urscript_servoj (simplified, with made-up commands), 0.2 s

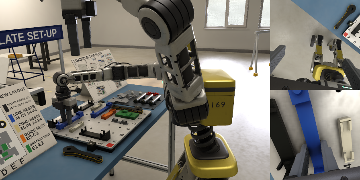R joints 80 26 -77 66 -102 95 -28, 558 -171 909, 0 0 -100, -92 40 0, 23. L joints -14 147 52 80 -34 114 -143, 334 226 1313, 0 0 -100, 0 -100 0, 110. Torso joints 389. Base. Camera 150 864 1403, 7 -95 -31, -100 -6 -4
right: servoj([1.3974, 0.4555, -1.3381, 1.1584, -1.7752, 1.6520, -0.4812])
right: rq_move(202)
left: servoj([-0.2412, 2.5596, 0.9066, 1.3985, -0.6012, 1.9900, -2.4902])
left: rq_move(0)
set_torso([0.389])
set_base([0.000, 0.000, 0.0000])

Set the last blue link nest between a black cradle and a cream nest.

right: servoj([1.3846, 0.4550, -1.3431, 1.1552, -1.7821, 1.6368, -0.4835])
right: rq_move(223)
